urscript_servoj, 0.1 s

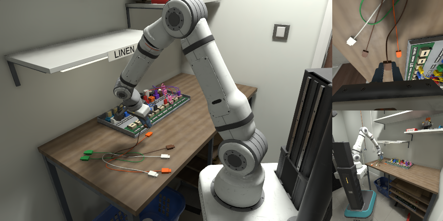R joints 37 24 116 -35 48 120, 367 -348 109, -29 -32 -90, 75 -66 -1, 21. Torso joints 471. Base. Camera 268 553 651, 1 -88 -47, -100 1 -4
servoj([0.6426, 0.4185, 2.0286, -0.6090, 0.8374, 2.0888])
rq_move(207)
set_torso([0.471])
set_base([0.000, 0.000, 0.0000])

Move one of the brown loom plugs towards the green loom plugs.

servoj([0.5888, 0.4241, 1.9964, -0.6442, 0.7871, 1.9308])
rq_move(255)
set_base([0.000, 0.000, 0.0004])
